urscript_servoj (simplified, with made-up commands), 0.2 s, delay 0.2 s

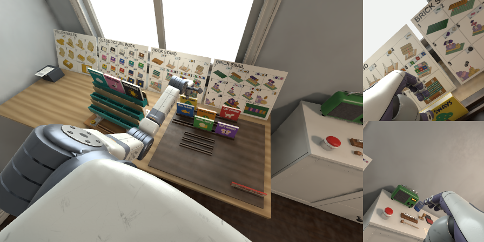R joints -29 64 30 130 36 -42 38, 501 -405 379, 53 0 -85, 85 0 53, 96, tips 15 -12 123, 21 106 124, 4 106 125, -13 107 122, -28 104 102. L joints 26 19 3 74 8 -54 10, 680 410 143, 18 6 -98, -94 -28 -19, 25, tips 15 -27 125, 24 -67 125, 7 -67 125, -10 -40 66, -21 -39 60. Torso joints 810. Base. Head 37 52. Camera 110 44 754, 49 36 -79, 60 -80 0
right: servoj([-0.5038, 1.1252, 0.5316, 2.2723, 0.6261, -0.7407, 0.6610])
right: rq_move(0)
right: set_thumb([0.015, -0.012, 0.123])
right: set_index([0.021, 0.106, 0.124])
right: set_middle([0.004, 0.106, 0.125])
right: set_ring([-0.013, 0.107, 0.122])
right: set_little([-0.028, 0.104, 0.102])
left: servoj([0.4506, 0.3272, 0.0510, 1.2939, 0.1357, -0.9435, 0.1826])
left: rq_move(188)
left: set_thumb([0.015, -0.027, 0.125])
left: set_index([0.024, -0.067, 0.125])
left: set_middle([0.007, -0.067, 0.125])
left: set_ring([-0.010, -0.040, 0.066])
left: set_little([-0.021, -0.039, 0.060])
set_torso([0.810])
set_base([0.000, 0.000, 0.0000])
set_head([0.6376, 0.9139])

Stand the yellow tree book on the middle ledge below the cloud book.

right: servoj([-0.5045, 1.1248, 0.5325, 2.2722, 0.6268, -0.7403, 0.6603])
left: servoj([0.4413, 0.3181, 0.0488, 1.2298, 0.1309, -0.8696, 0.1801])
left: rq_move(210)
left: set_thumb([0.015, -0.034, 0.125])
left: set_index([0.024, -0.062, 0.125])
left: set_middle([0.007, -0.062, 0.125])
left: set_ring([-0.010, -0.040, 0.065])
set_base([0.000, 0.000, 0.0002])
